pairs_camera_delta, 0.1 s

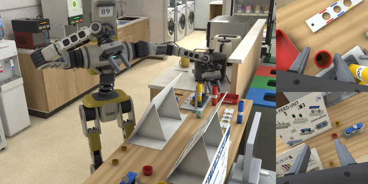R -65 -105 1284, 55 82 -16, -65 31 -70, 53. L 483 -7 1869, 20 97 -14, -95 15 -28, 52. Base. Camera 804, -4 -93 -37

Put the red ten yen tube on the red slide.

R: position x=+0 y=+0 z=+0 | L: position x=+0 y=+0 z=+0 grip=-52 | base forward=+0 left=+0 turn_left=+0.0
